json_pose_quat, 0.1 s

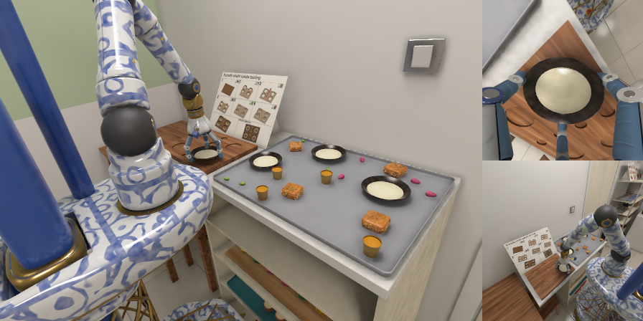R 363 228 46, 6 -1 -100, -35 94 -3, 109, tips 0 -67 147, 53 30 147, -52 29 147. Base. Camera -90 -569 460, 54 70 -46, 75 -65 -11
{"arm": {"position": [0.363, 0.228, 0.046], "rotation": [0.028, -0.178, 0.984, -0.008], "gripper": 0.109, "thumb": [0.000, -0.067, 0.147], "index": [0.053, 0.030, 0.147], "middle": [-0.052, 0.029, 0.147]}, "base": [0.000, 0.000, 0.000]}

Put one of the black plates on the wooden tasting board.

{"arm": {"position": [0.363, 0.228, 0.043], "gripper": 0.095, "thumb": [-0.001, -0.057, 0.148], "index": [0.048, 0.025, 0.148], "middle": [-0.043, 0.021, 0.148]}}
